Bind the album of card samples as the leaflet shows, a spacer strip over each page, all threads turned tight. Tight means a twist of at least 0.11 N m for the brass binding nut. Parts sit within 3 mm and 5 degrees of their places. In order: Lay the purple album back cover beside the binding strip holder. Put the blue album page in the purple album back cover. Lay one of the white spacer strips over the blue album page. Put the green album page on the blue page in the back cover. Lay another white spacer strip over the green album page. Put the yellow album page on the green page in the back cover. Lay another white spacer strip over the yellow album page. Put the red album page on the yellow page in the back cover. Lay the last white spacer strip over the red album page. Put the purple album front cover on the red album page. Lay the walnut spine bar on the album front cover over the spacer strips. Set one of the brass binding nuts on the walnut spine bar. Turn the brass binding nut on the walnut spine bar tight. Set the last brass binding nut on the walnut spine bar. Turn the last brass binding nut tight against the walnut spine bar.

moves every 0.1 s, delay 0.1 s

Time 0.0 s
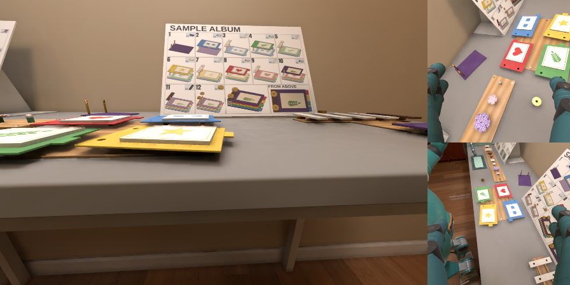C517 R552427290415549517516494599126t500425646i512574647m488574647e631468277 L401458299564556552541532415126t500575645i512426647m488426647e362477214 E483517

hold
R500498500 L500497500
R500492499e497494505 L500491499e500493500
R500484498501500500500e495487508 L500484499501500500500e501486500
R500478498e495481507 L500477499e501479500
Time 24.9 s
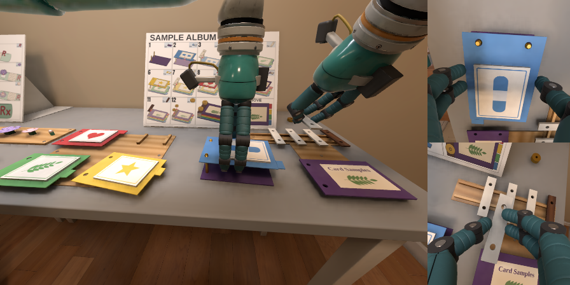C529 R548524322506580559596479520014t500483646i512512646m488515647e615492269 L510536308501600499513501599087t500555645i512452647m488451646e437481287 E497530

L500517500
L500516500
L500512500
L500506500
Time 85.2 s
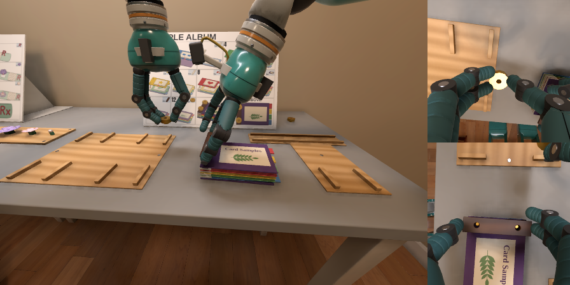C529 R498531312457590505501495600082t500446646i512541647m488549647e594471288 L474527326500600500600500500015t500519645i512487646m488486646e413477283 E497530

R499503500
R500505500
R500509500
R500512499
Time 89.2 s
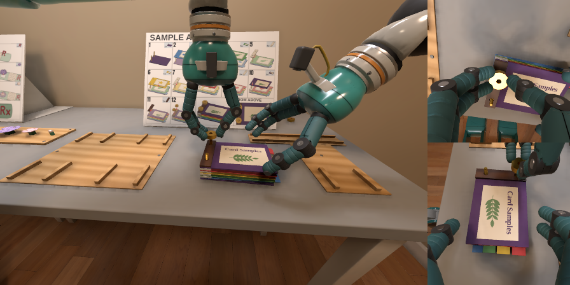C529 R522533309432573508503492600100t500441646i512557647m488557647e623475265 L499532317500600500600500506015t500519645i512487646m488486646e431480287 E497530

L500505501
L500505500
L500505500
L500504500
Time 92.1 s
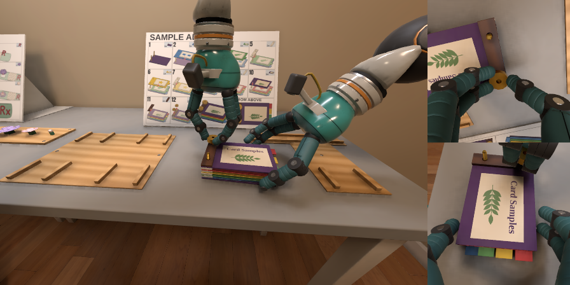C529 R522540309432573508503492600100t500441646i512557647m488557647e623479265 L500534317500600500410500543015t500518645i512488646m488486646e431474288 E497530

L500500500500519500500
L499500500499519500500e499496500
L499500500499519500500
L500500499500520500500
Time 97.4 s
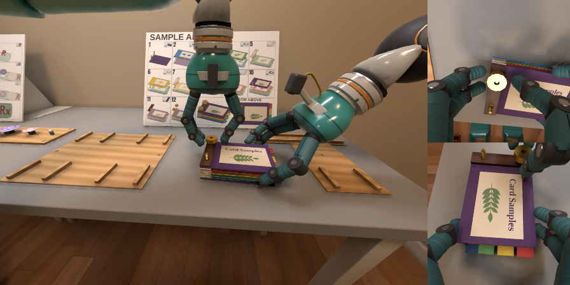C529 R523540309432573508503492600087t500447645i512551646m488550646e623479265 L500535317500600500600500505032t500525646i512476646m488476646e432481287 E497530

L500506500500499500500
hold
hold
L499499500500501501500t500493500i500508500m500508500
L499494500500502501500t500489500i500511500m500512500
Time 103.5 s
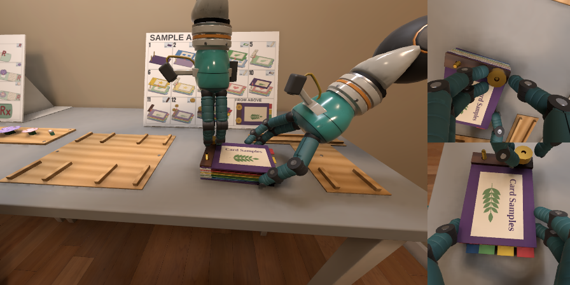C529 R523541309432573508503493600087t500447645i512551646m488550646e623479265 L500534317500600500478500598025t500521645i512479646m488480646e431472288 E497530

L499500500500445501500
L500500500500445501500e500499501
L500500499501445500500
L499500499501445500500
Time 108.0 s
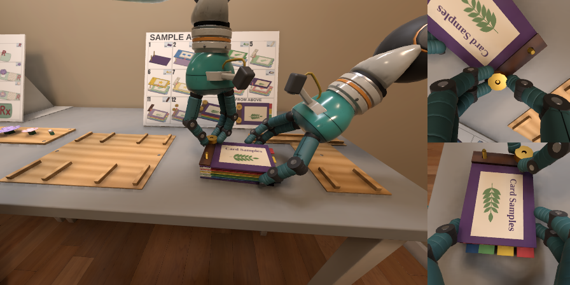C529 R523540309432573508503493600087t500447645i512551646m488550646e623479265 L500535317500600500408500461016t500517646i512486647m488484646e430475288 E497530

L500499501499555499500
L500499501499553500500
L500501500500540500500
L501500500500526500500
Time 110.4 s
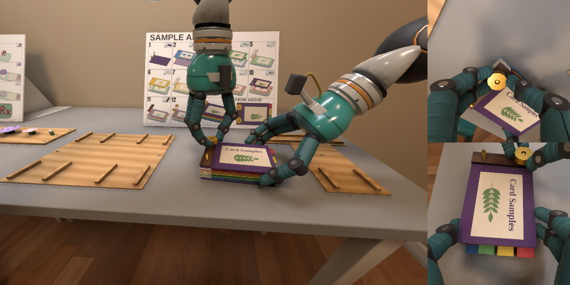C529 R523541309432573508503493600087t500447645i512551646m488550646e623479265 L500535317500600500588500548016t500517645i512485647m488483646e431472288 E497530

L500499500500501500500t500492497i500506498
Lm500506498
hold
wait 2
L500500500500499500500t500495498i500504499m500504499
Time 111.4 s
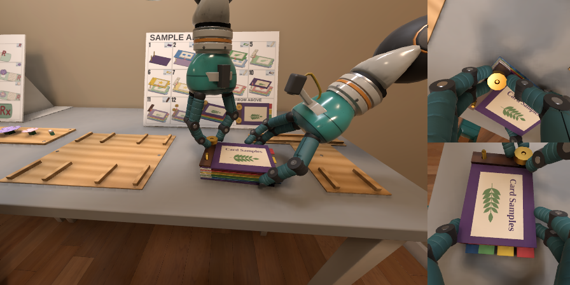C529 R523541309432573508503493600087t500447645i512551646m488550646e623479265 L500535317500600500587500549019t500518646i512483647m488481647e431472288 E497530

L500499500500476500500t500504500i500496500m500496500
L500499500500462500500
L500499501501451500500i500497500m500499500
L499499500500446501500
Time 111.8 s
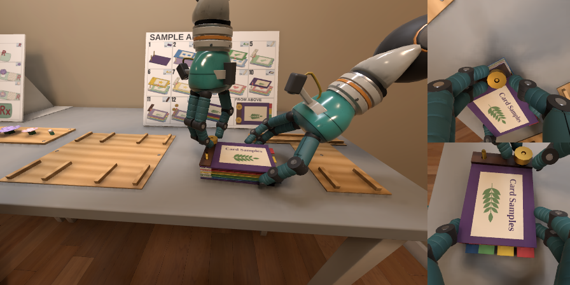C529 R523540309432573508503493600087t500447645i512551646m488550646e623479265 L500534317500600500558500582026t500522646i512480647m488478647e431472288 E497530

L499499500500445501500i500499499e500499500
L499499500500445500500
L499500500501445500500
L499501500500444500500
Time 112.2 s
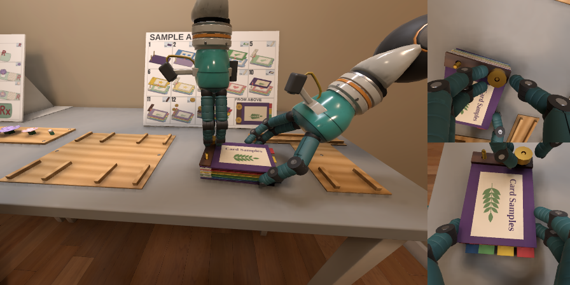C529 R523540309432573508503493600087t500447645i512551646m488550646e623479265 L500534317500600500479500598027t500522646i512479647m488478647e431472288 E497530

L500500499500444500500e500500500
L500499500500445501500
L500499500501445501500
L500500499501445500500
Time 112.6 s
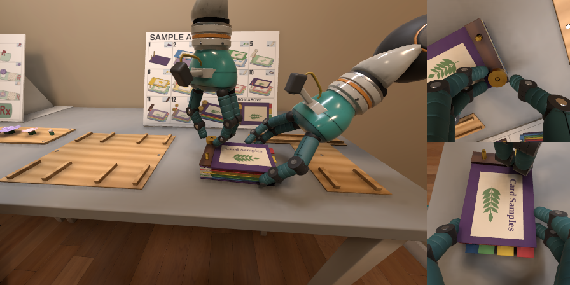C529 R523540309432573508503493600087t500447645i512551646m488550646e623479265 L500534317500600500413500549027t500522646i512479646m488478647e431473288 E497530

L500500499500445500500e499501500
L499500500500444500500
L500500500500444500500
L500500499500445500500
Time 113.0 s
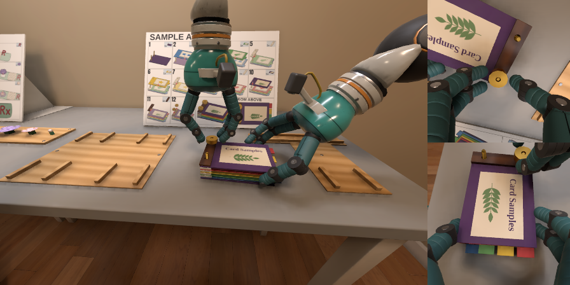C529 R523540309432573508503493600087t500447645i512551646m488550646e623479265 L500534317500600500405500468027t500522646i512479646m488478647e430473288 E497530

L500500499500445500500
L501500499501445501500e501500500
L501500500501445501500
L501500500500445500500
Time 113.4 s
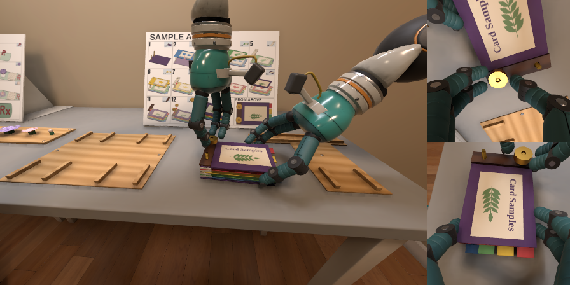C529 R523540309432573508503493600087t500447645i512551646m488550646e623479265 L500534316500600500460500409027t500522646i512479646m488478647e430475288 E497530

L500501500500445500500
L500500500500445500500e501501500
L501500500501444500500
L500500501501444501500
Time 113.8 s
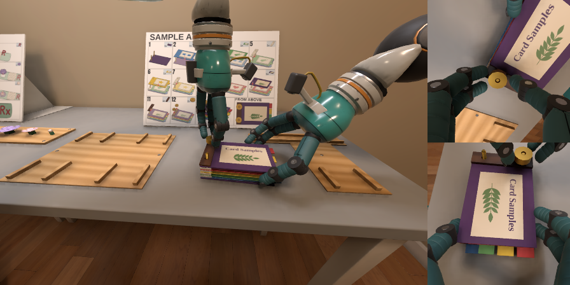C529 R523540309432573508503493600087t500447645i512551646m488550646e623479265 L500534317500600500541500409027t500522646i512479646m488478647e431476288 E497530

L500501500500445500500
L500501501500445500500
L501501501500446500500e501502500
L501501500500454500500
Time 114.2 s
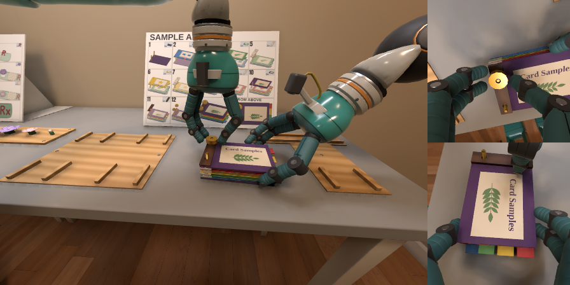C529 R523540309432573508503493600087t500447645i512551646m488550646e623479265 L500534317500600500595500469027t500522646i512479646m488478647e431479287 E497530

L500501500500465501500
L500501500500480501500
hold
hold
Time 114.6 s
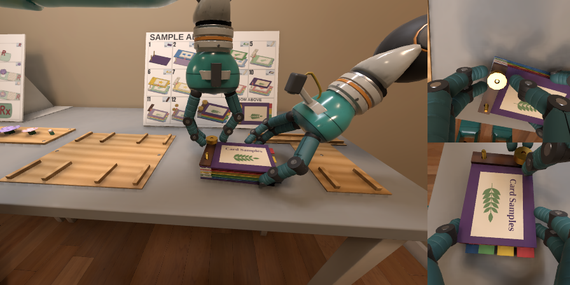C529 R523540309432573508503493600087t500447645i512551646m488550646e623479265 L500535317500600500599500512027t500522646i512479646m488478647e432479287 E497530

hold
Lt500494500i500508500m500506500
L500500500500501500500i500510500
L500500500500502500500t500494500i500505500m500506500
L500500500500504500500i500500499m500506500
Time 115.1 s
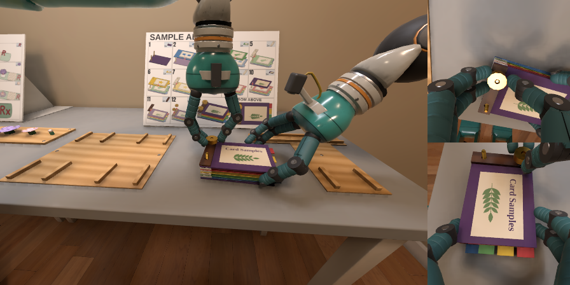C529 R523540309432573508503493600087t500447645i512551646m488550646e623479265 L500535317500600500599500511018t500518646i512484647m488482647e432479287 E497530

L500500499500513500500t500497499i500503499m500502499
L500500499500524499500t500493497i500507498m500505498
L500500500500538499500t500491496i500508498m500506497
L500500500500549500500
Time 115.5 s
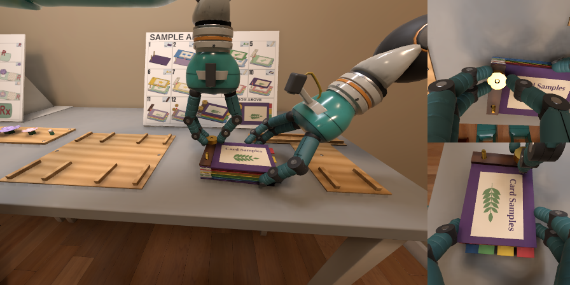C529 R522540309432573508503493600087t500447645i512551646m488550646e623479265 L500535317500600500597500475015t500517646i512485646m488484647e431479287 E497530

L499500500500554500500i500507498e499493501
L499500500500555499500
L499499500500555500500t500491497i500507498m500506498
L499499500500555500500t500489496i500508497
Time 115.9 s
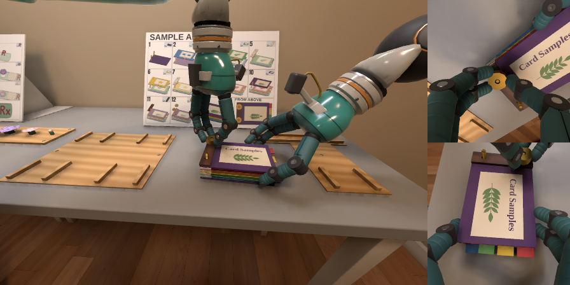C529 R522540309432573508503493600087t500447645i512551646m488550646e623479265 L500535317500600500556500417015t500517645i512486646m488485646e431477288 E497530

L500500500499555500500t500488496i500509497m500507498
L499500500499556500500e500494500
L499499500499556500500
L499500501500555499500
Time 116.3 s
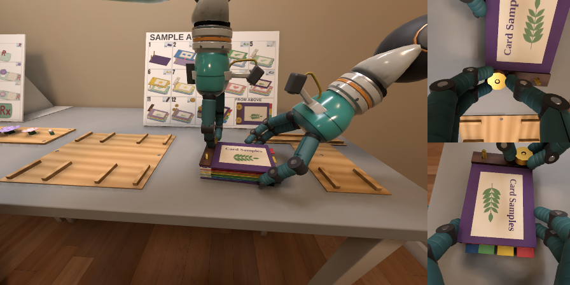C529 R523540309432573508503492600087t500447645i512551646m488550646e623479265 L500535316500600500476500403014t500516646i512486647m488485647e431476288 E497530

L500500501500555499500
L500499501500555500500
L500500501500555500500e501494501
L500500501499556500500
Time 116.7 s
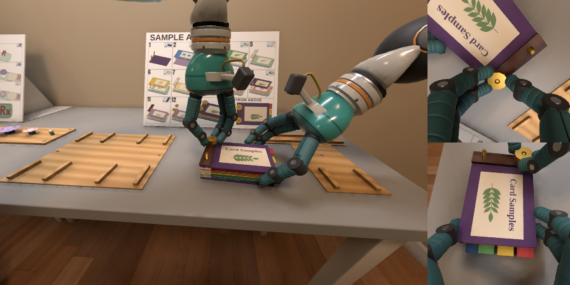C529 R523540309432573508503493600087t500447645i512551646m488550646e623479265 L500535317500600500408500461014t500516646i512486647m488485647e430474288 E497530

L500500500499556500500
L501500500500553500500
L501500501500540500500
L501499500500526500500t500490496i500508498m500506498
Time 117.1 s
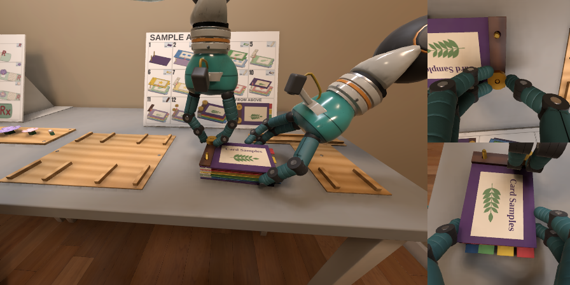C529 R523540309432573508503493600087t500447645i512551646m488550646e623479265 L499535317500600500404500529014t500516646i512486647m488485647e430474288 E497530

L501499500500519500500t500491496i500507498m500505498
L501500500500518500500t500490496m500506498
L500500500500518500500t500492497m500504499
L500500500500518500500t500491496m500505498
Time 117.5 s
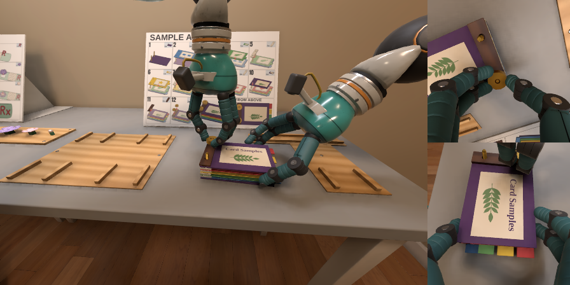C529 R523540309432573508503493600087t500447645i512551646m488550646e623479265 L500535317500600500418500557015t500517646i512485647m488485647e431474288 E497530

L501500500500518500500t500491497
L501500500500518500500m500505498e501496501
L500500500500518500500i500506498
L500499500500518500500m500504499
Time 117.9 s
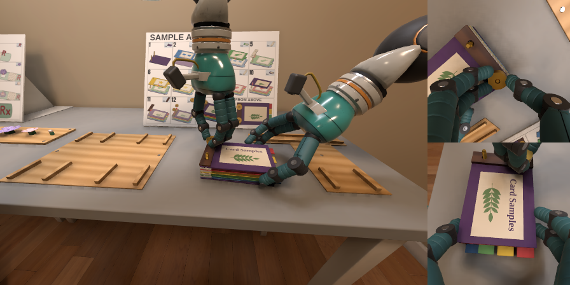C529 R523540309432573508503493600087t500447645i512551646m488550646e623479265 L500535317500600500439500579015t500517646i512486647m488485646e430473288 E497530

L501499500500518500500
L501500501500521500500
L501500500499534500500
L501500500499547500500
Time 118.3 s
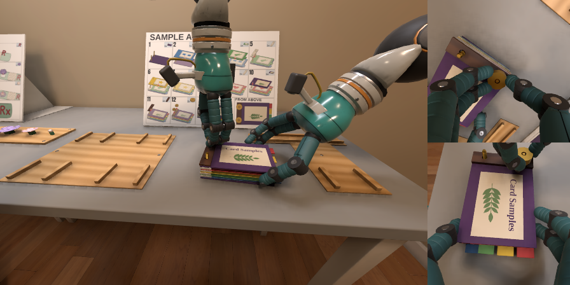C529 R523540309432573508503493600087t500447645i512551646m488550646e623479265 L500535317500600500464500593015t500516646i512485647m488485647e431472288 E497530

L501500500500554499500
L501500500500555499500i500507497m500505498e500495500
L501500499500555500500t500490496i500508497m500506498
L501500499500554500500t500489495i500509496m500507497
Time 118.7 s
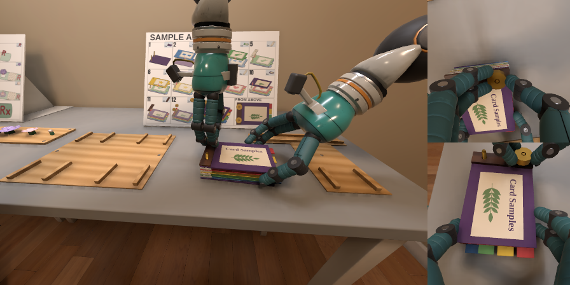C529 R523540309432573508503493600087t500447645i512551646m488550646e623479265 L500535317500600500551500586015t500516646i512485647m488484647e431471288 E497530

L501500500500546500500i500510496m500508497
L500499500500535500500t500491496i500508497m500506498
L500499500500520500500t500492497
L500499500500507500500i500507498m500505498
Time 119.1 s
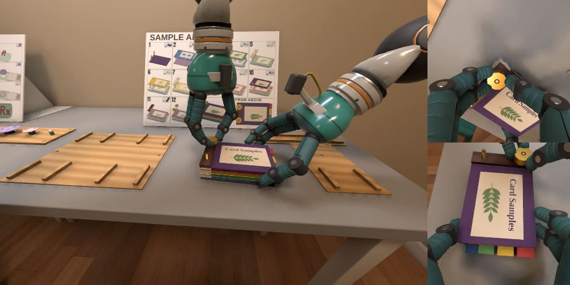C529 R523540309432573508503493600087t500447645i512551646m488550646e623479265 L500535317500600500588500548014t500516645i512485647m488485647e431472288 E497530

Lt500492497
hold
Lt500494498i500506498m500504499
L500500500t500498499i500502499m500501499
L500500500500499500500t500501500i500499500m500499500
L500500500500498500500t500502500i500498500m500498500
L500500500500497500500t500503500i500497500m500497500
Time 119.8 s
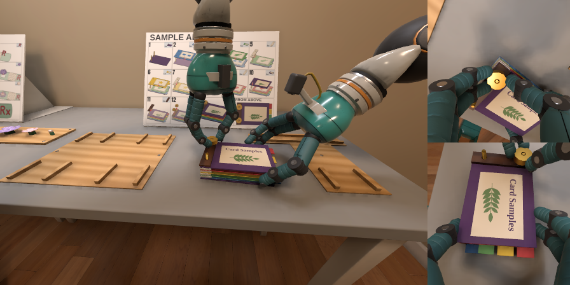C529 R523540309432573508503493600087t500447645i512551646m488550646e623479265 L500535317500600500588500548017t500517646i512484647m488483647e431472288 E497530

L500499500500488500500t500504500i500496500m500496500
L500499500500476500500t500504500i500495500m500495500
L499499500500462500500m500497500e499498500
L499499500500450500500i500498500m500499500
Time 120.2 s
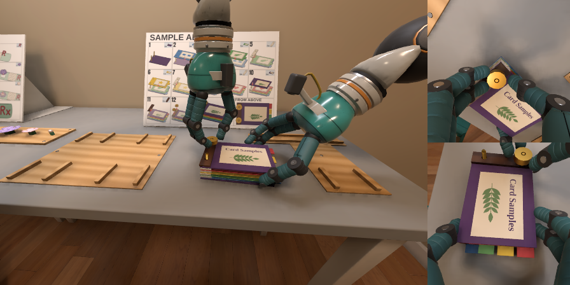C529 R523540309432573508503493600087t500447645i512551646m488550646e623479265 L500535317500600500572500569026t500522646i512479647m488479647e431472288 E497530

L499499501500446500500
L500499500500445500500
L500499500500445500500e499499500
L499500500500445501500
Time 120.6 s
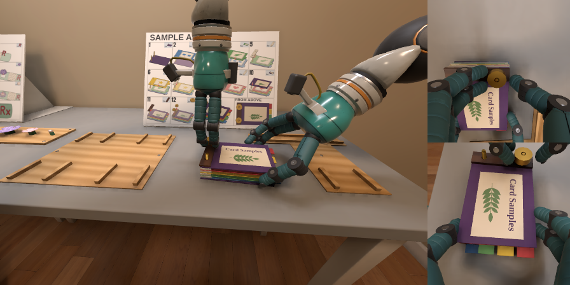C529 R523541309432573508503493600087t500447645i512551646m488550646e623479265 L500534317500600500509500600027t500522646i512478647m488478647e431472288 E497530

L499500500500445501500
L499500499501445500500
L499500499501445500500e498500500
L500500500500444500500
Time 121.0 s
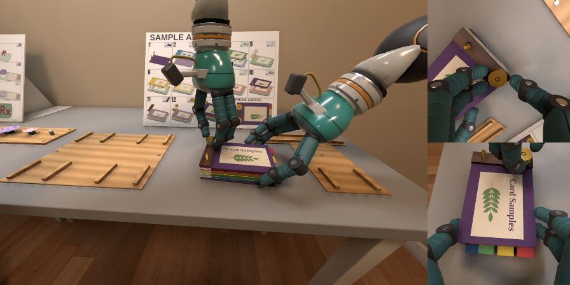C529 R523540309432573508503493600087t500447645i512551646m488550646e623479265 L500534317500600500433500574027t500522646i512478647m488478647e430473288 E497530

L500499500500444500500
L500500499500445500500
L500500500500445500500e500500500
L500500500500445501500
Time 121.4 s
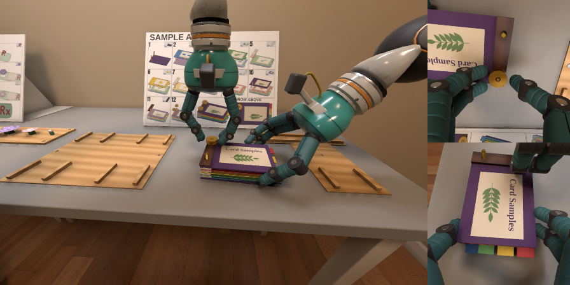C529 R523540309432573508503493600087t500447645i512551646m488550646e623479265 L500534317500600500400500499027t500522646i512478647m488478647e430473288 E497530

L500500500500445501500
L501500499500445500500
L500500499501445500500
L500500499501445500500e500501500
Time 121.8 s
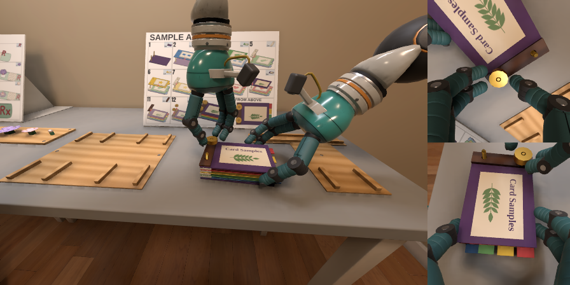C529 R523540309432573508503493600087t500447645i512551646m488550646e623479265 L500534317500600500433500426027t500522646i512478647m488478647e430474288 E497530

L501500500500445500500
L501500500500445500500
L500500500500444500500
L500500500500444501500e501501500
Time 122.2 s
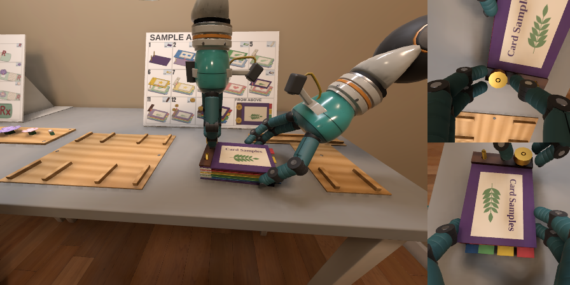C529 R523540309432573508503493600087t500447645i512551646m488550646e623479265 L500534316500600500520500402027t500522646i512478647m488478647e430476288 E497530

L501501500500445501500
L501501501501445500500
L500501501501445500500
L500501500500447500500e500502500
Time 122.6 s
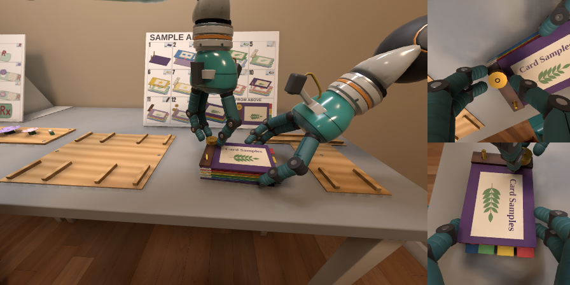C529 R523540309432573508503493600087t500447645i512551646m488550646e623479265 L500534317500600500581500441027t500522646i512478647m488478647e431477288 E497530

L500501500500454500500
L500501501500464501500
L500501500500480500500
L500500500
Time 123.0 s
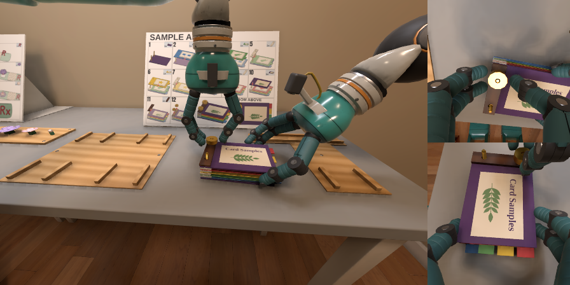C529 R523540309432573508503493600087t500447645i512551646m488550646e623479265 L500535317500600500600500509027t500522646i512478647m488478647e431479287 E497530

hold
hold
Lt500494500i500506500m500505500
L500500500500501501500
Li500506500m500505500
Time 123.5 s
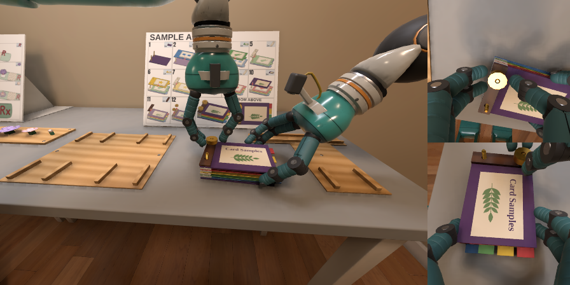C529 R523540309432573508503493600087t500447645i512551646m488550646e623479265 L500535317501600500599499511026t500521646i512479647m488479647e431479287 E497530

L500500500500503500500t500500499i500506500m500506500
L500500500500513500500i500502500m500506500
L500500500500525500500t500493498i500504498m500504499
L501500499500539499500t500487496i500507497m500505497
